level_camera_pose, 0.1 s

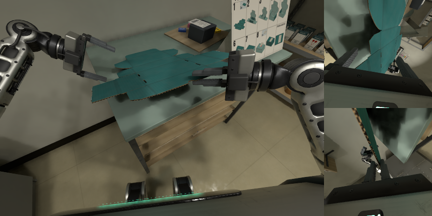R 97 229 270, -89 32 34, 18 91 -37, 14. L -197 271 388, 85 51 12, 47 -84 26, 110. Base. Head -6 54. Camera 388, 0 81 59, 100 0 0
R524557318411532534518591463014 L451568347585551512547416526110 B500500500 E500500

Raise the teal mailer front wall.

L453569353592539507537410525110
